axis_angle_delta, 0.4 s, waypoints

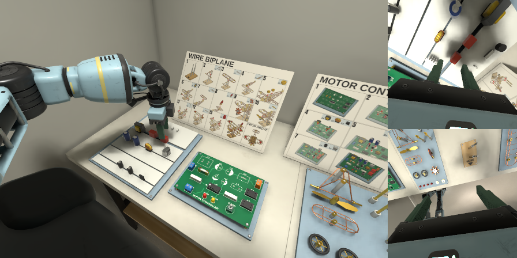R 413 -384 324, 0 0 -100, 0 -100 0, 110. L 524 386 62, 1 0 -100, 91 42 0, 44. Base. Head 31 41. Camera 173 44 490, 64 39 -66, 52 -85 0

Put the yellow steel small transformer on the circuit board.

right position: 0.0 0.0 0.0
left position: 0.3 13.4 -0.8; rotation: 0.00 -0.01 -1.00 24.3
base: 0.0 0.0 0.0
